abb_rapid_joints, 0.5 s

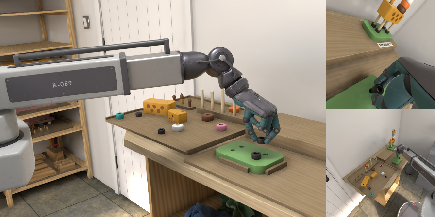R joints 16 92 115 -22 -62 39, 701 -243 79, -1 0 -100, 64 -77 -1, 17, tips 15 31 122, 24 62 123, 7 63 123, -8 29 65, -17 31 57. Torso joints 623. Base. Camera 102 -1016 447, 37 89 -27, 91 -40 -6
MoveAbsJ [16.4,91.7,115.0,-22.4,-62.0,39.4], vmax, fine, tool0;
g_MoveTo 16.9;
Set_thumb [15.3,30.7,121.7];
Set_index [24.1,61.8,122.7];
Set_middle [6.7,63.4,122.9];
Set_ring [-8.2,28.9,64.7];
Set_little [-16.9,31.2,56.6];
Set_torso [622.6];
Set_base [0.0,0.0,0.0];

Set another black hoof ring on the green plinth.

MoveAbsJ [17.1,91.0,119.8,-22.0,-60.7,38.5], vmax, fine, tool0;
g_MoveTo 2.4;
Set_thumb [16.3,43.1,117.7];
Set_index [22.4,57.0,121.7];
Set_middle [6.5,57.4,120.8];
Set_ring [-8.7,29.3,63.2];
Set_little [-16.2,31.2,57.4];
Set_base [-0.1,-0.1,0.0];
